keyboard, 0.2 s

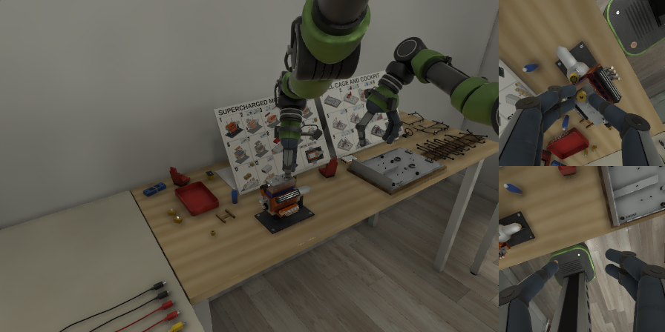R 352 411 856, 0 100 0, 95 0 30, 65, tips 0 -42 145, 12 40 146, -12 40 146. L 98 478 811, 0 100 2, -18 2 -98, 17, tips 0 18 146, 12 -16 146, -12 -16 147. Base. Camera 1421, -1 50 87, 100 3 0

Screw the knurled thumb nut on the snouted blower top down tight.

L> d1 f1 k1 q22 x1
